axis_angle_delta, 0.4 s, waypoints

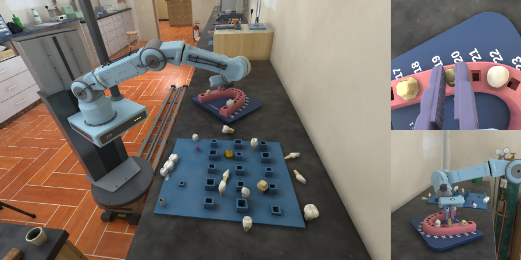R 555 408 82, -63 43 -64, 56 83 0, 11. Camera 1017 -368 491, -51 61 -61, 79 61 -6

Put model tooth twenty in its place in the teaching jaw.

position: 0.0 0.0 -1.6; gripper: 0.0
